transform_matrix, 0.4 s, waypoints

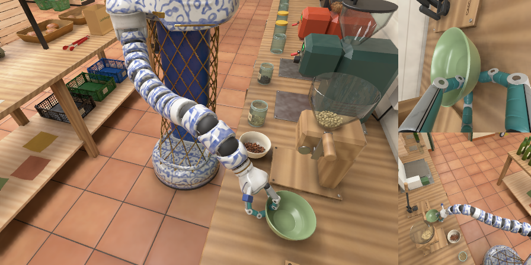R 758 608 49, 28 72 -63, -28 -57 -78, 30, tips 0 8 133, 22 20 134, -22 21 135. Camera 1120 496 672, -68 -23 -69, -30 95 -2
matrix: 0.918 -0.277 0.285 0.758 -0.395 -0.567 0.722 0.608 -0.039 -0.775 -0.630 0.049; gripper: 0.030; thumb: 0.000 0.008 0.133; index: 0.022 0.020 0.134; middle: -0.022 0.021 0.135

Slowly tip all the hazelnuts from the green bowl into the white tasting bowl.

matrix: 0.916 -0.275 0.291 0.759 -0.399 -0.562 0.725 0.611 -0.036 -0.780 -0.624 0.030; gripper: 0.028; thumb: 0.000 0.021 0.119; index: 0.020 0.011 0.132; middle: -0.020 0.012 0.132
